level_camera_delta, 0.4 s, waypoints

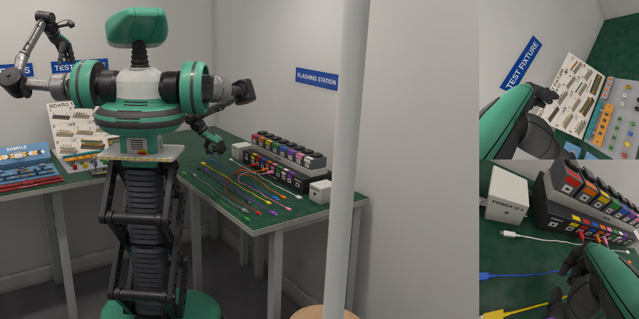R -117 699 2111, 1 100 0, 100 -1 -5, 9, tips 18 30 107, 18 64 108, 6 43 74, -10 40 66, -21 39 59. L -784 253 2118, 0 100 0, -12 0 -99, 96, tips 15 12 123, 21 -106 124, 4 -106 125, -13 -107 122, -28 -104 102. Base. Camera 763, 0 32 95, 100 0 0

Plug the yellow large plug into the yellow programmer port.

R461510520499463500501t500499500i500499500m500500499r500500500l500500500 L500499500500500500500 B500500500
